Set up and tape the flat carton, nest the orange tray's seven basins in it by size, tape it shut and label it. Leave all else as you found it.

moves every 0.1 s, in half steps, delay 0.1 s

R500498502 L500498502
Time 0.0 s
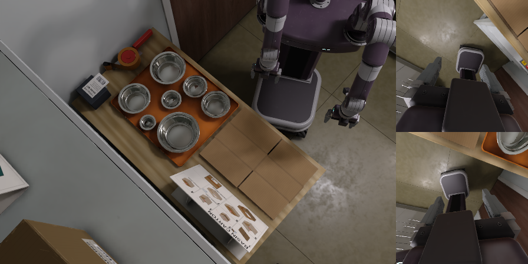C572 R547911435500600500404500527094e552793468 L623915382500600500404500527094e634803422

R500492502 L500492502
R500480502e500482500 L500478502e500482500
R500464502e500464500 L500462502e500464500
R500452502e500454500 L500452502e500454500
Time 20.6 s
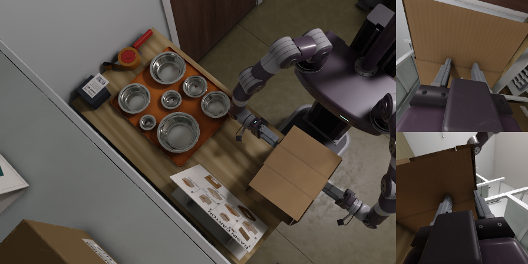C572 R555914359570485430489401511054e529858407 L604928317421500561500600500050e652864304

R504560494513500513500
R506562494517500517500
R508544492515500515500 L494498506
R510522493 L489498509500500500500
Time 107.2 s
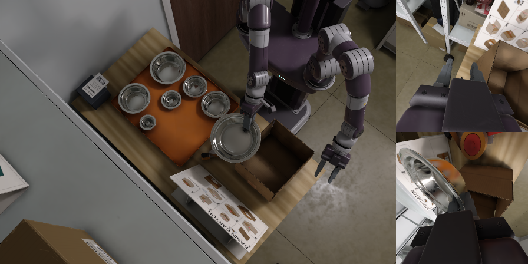C572 R530883368489586450551548571016e535791451 L596894317462564433413500549045e608799394

R610494462498474500500
R608494462498476500500
R600494466496478498500
R567496478496486498500
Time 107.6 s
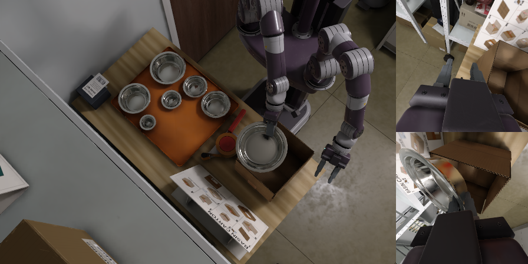C572 R552882360498586449538548579016e543795445 L596894317462564433413500549045e608799394

hold
hold
hold
hold
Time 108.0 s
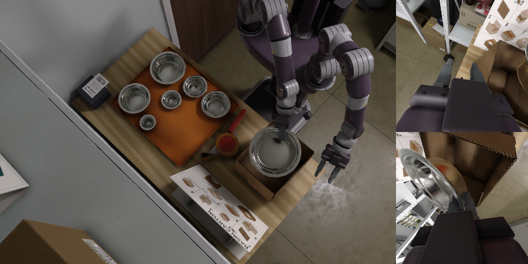C572 R558882358501586448536548580016e544795444 L596894318462564433413500549045e608799394

R502496500498500502500
R502520500502502500507
R502562498512506495500
R500596494519510491500
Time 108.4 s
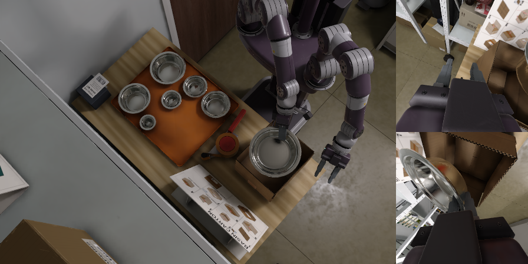C572 R558886358501587450537546581017e545799441 L596894318462564433413500549045e608799394

R500608492521512489500
R500608492521512487500
R498608494523510487500
R498594494519508489500
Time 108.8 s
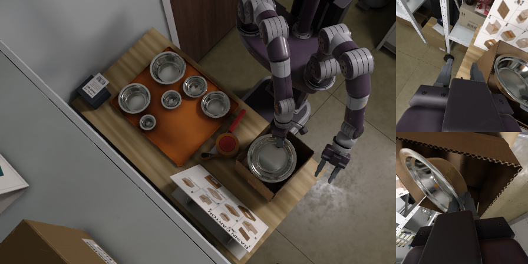C572 R559909355505594466547528584017e545813427 L596894317462564433413500549045e608799394

R498574496512504493500
R496556498506502494500
R496552502506500496500
R500548506506500496500
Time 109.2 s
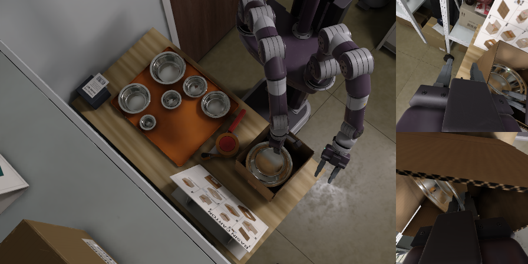C572 R559924354510596475550517585017e544825420 L596894317462564433413500549045e608799394

R505542512506500496500
R507536516506502494500
R509536519508502494500
R509538521510500495500
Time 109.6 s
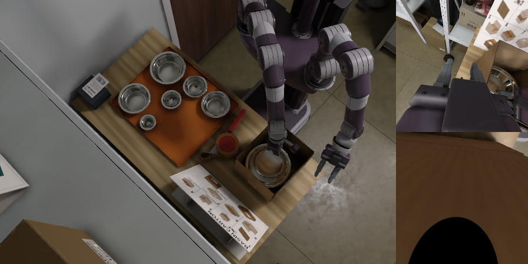C572 R560933356513597480551511585018e544831417 L596894318462564433413500549045e608799394

R507538516510500495507
R505538514508500494500
R505542512508500492507
R505544510510498493507
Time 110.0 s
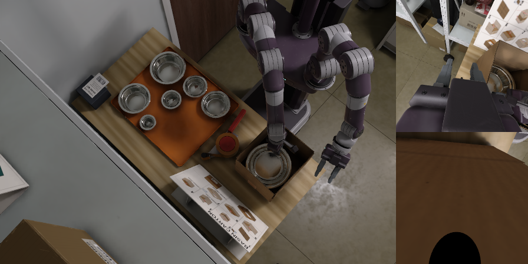C572 R561941358515598484551506586022e545837415 L596894318462564433413500549045e608799394

R502546508508498494507
R500540508508500496507
R500524508510500497507
R500512508510500499507
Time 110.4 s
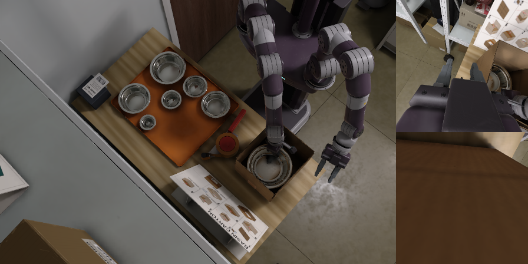C572 R562948359517597485551505586030e545842414 L596894318462564433413500549045e608799394

hold
R498504506506502498507
hold
R498502506506500496510
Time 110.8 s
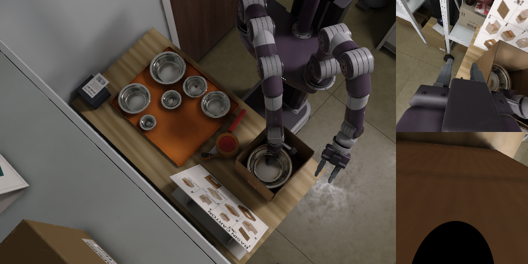C572 R562949359517598486550503586032e545843414 L596894318462564433413500549045e608799394

R498502504506500496507
hold
R500498504
R500472504
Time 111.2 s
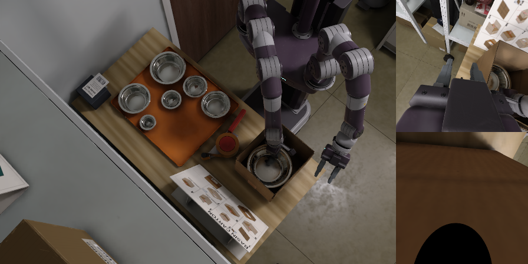C572 R562949359518598489550500586039e544844414 L596894317462564433413500549045e608799394

R500428504
R500394502
R500382502
R500382502
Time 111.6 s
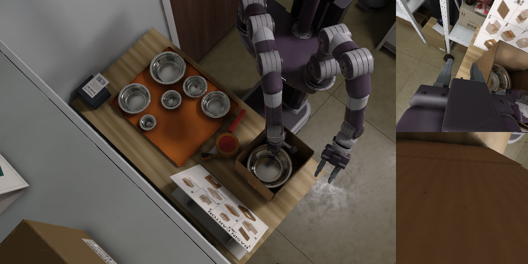C572 R562934359519598489551500586039e543830417 L596894317462564433413500549045e608799394

R500382502
R498384504500500504500
R494384508498500508500
R477394523493502514500
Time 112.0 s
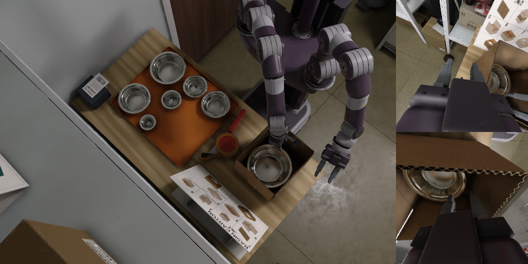C572 R561911359517598488551502586039e543814425 L596894317462564433413500549045e608799394

R455418546491504518500
R436448564489506517500
R425476578491508514500
R419496586493510510500
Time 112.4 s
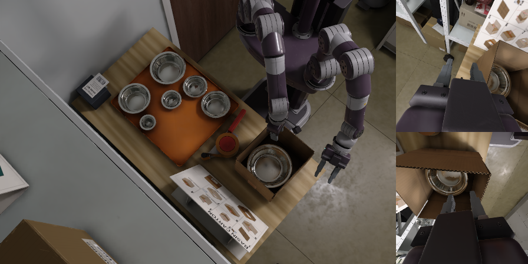C572 R551896369506598480553514584039e539799439 L596894318462564434413500549045e608799394

R419506586494510506500
R419512586494512504500
R421518586494512504500
R423522586492514504500
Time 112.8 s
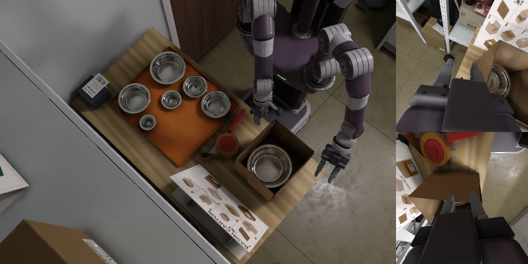C572 R535898386501597474559520578039e533792450 L596894318462564433413500549045e608799393

R423524586492516504500
R421526586494520504500
R421526584494522506500
R417526585494524506500
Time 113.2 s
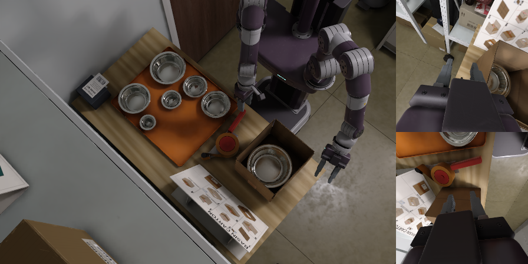C572 R519903402496595469568525569039e527790458 L596894318462564433413500549045e608799393

R415526587494526506500
R413526587494528506500
R411526589494530506500
R413526587496534508500
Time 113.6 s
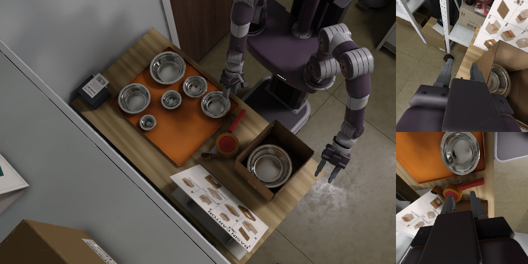C572 R503909419487593466578531554039e519791462 L596894318462564433413500549045e608799393

R413526589495538510500
R417526587497538512500
R419526588497538512500
R417526589497540512500
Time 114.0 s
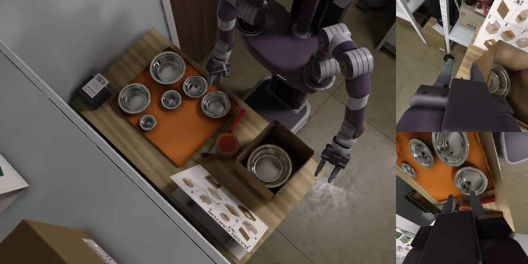C572 R486915437473591468587537532039e508796466 L596894318462564433413500549045e608799393

R419526588499540512500
R419530588499540512500
R421536586499538510500
R425546582501534512500
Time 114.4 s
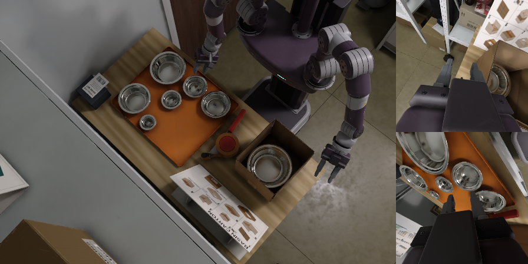C572 R469921454460588475590543507039e495803472 L596894318462564433413500549045e608799393

R434562576503530512500
R453556557503520510500
R476528529502510506500
hold
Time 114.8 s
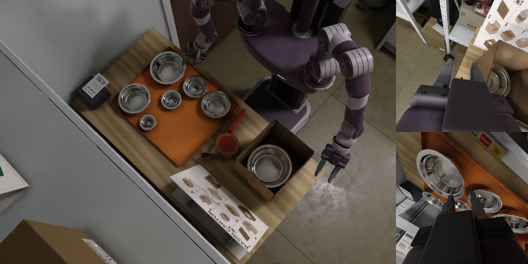C572 R457932467451586483587548492039e484814477 L595894318462564433413500549045e608799393

R502498502
hold
R494510502500502500506
R482532505502504502500
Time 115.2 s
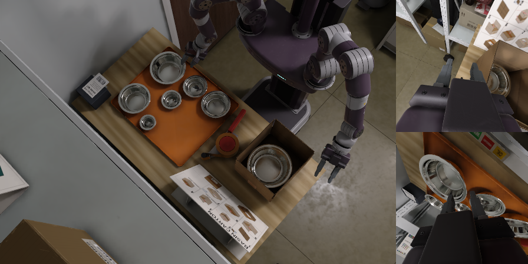C572 R457932468450585484587549491039e483815476 L596894318462564433413500549045e608799393

R476546505502506502500
R476546501
R476540497
R476538495500500502500
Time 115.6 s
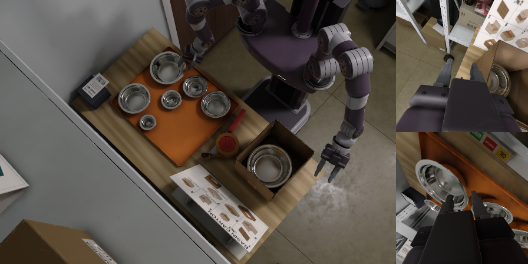C572 R451941468449585486586550489045e477825475 L595894318462564433413500549045e608799393

R484528497
R494514500
hold
hold
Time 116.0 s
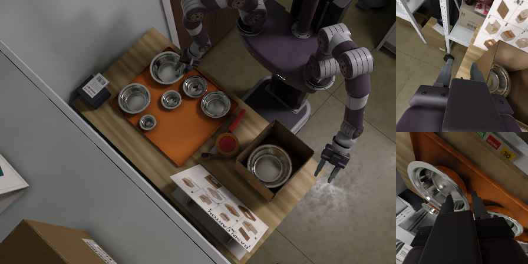C572 R448947467449585486586550489045e475829474 L595894318462564433413500549045e608799393

hold
R500498500
R500498500500500500460
R500498500500500500460
R500498502500500500467
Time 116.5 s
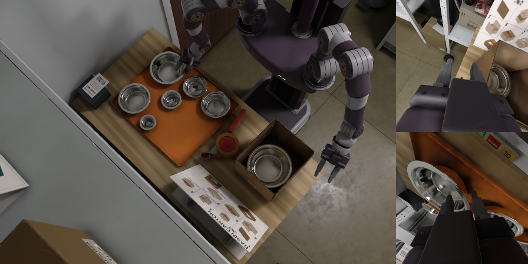C572 R449946467449585486586550489018e475829474 L595894318462564433413500549045e608799393

hold
R502496502
R502474502
R502446502
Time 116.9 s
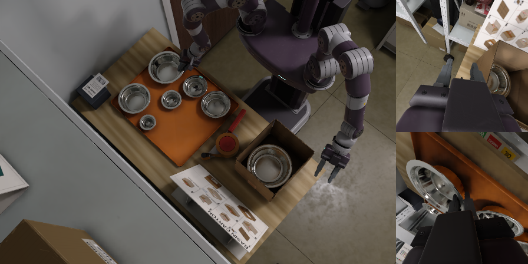C572 R448946467448584486586551489014e476827474 L595894318462564433413500549045e608799393

R502418500
R500400500
R494392498500500498500
R484388495
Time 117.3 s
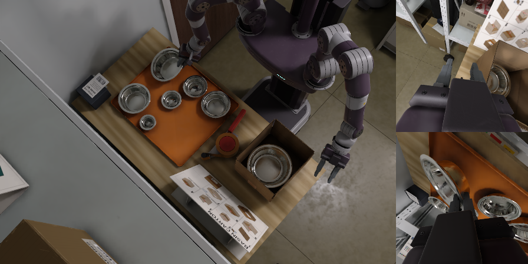C572 R449928467449585486586550489012e487808477 L595894318462564433413500549045e608799393

R483392481500496498500
R484398463498492498500
R489406443498488500500
R496412430498484502500
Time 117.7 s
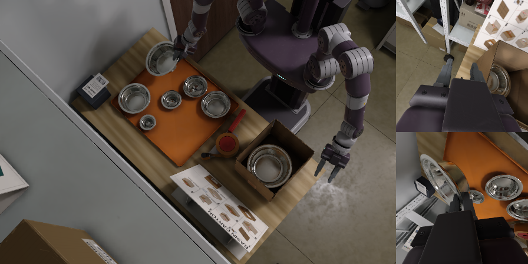C572 R446907462452586484587548491012e502793479 L595894318462564433413500549045e608799394

R505412418498478502500
R515420415498476502500
R533436412496474500500
R553450405496472500500
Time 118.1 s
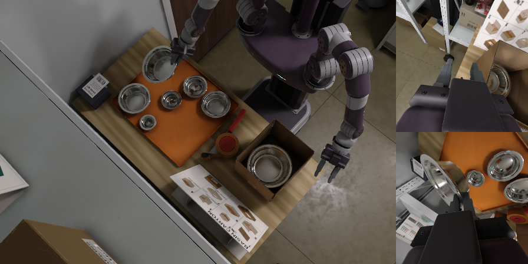C572 R448890445455586476588548504012e513786479 L595894318462564433413500549045e608799394

R567462406496470500500
R577470406498468500500
R581476406498468500500
R581478408498468500500
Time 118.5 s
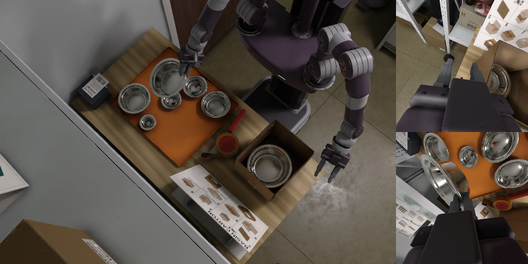C572 R462884427461586467586547522012e520784478 L596894318462564433413500549045e608799394

R583480409496468500500
R583480411496468498500
R583480413496468498500
R583480415496470498500
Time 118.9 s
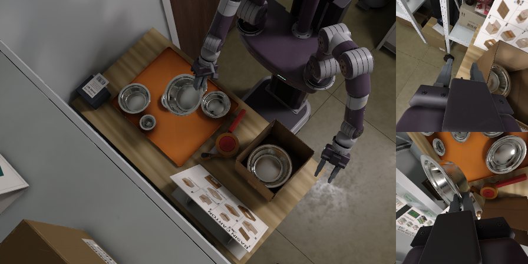C572 R478880409471586458579546540012e524784475 L596894318462564433413500549045e608799394

R583480415498472498500
R581480414498472498500
R581478416498474500500
R583480419498476502500
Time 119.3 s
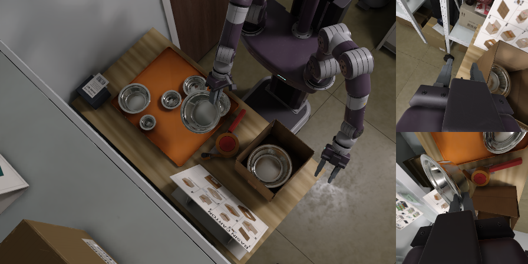C572 R495876391480586454570545555012e526785468 L596894318462564433413500549045e608799394

R587482423500480506500
R592486429500482508500
R598488435498480506500
R603492442498476504500
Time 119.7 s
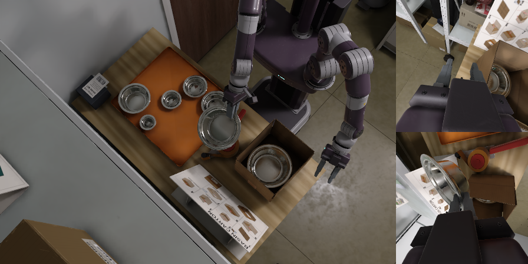C572 R513874376483586452561547564012e530787460 L596894317462564433413500549045e608799394

R605494450498474502500
R607496454498472500500
R607496454496474498500
R609496454496474498500
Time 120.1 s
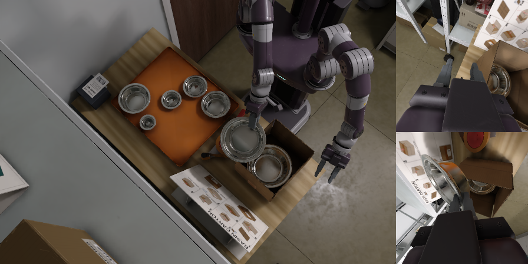C572 R534873365491586450547548574012e536790453 L596894318462564433413500549045e608799394

R607496456498476500500
R600498460498480500500
R566496474498486500500
R527496491
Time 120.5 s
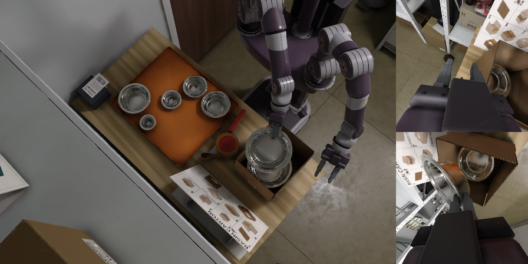C572 R555874356499586449536548580012e543795446 L596894317462564433413500549045e608799394

hold
hold
R500496502498500500500
hold
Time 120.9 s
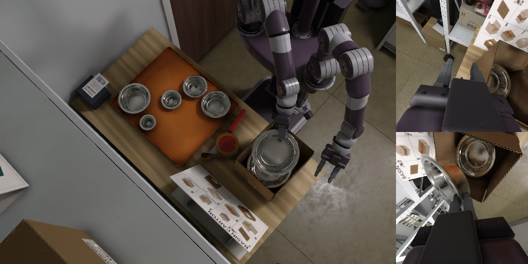C572 R556873355500586449535548580012e543795446 L595894318462564433413500549045e608799394

R502520498502502498507
R502562494510508495500
R503594490514510493500
R503604486516512493500
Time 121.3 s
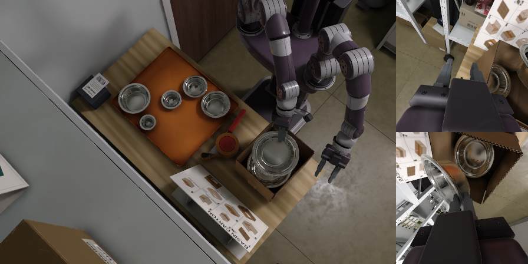C572 R557882354500589454539543582013e544800439 L596894318462564433413500549045e608799394

R501602488515510491500
R498602492515510491500
R496594494512508493500
R496578496508506494500
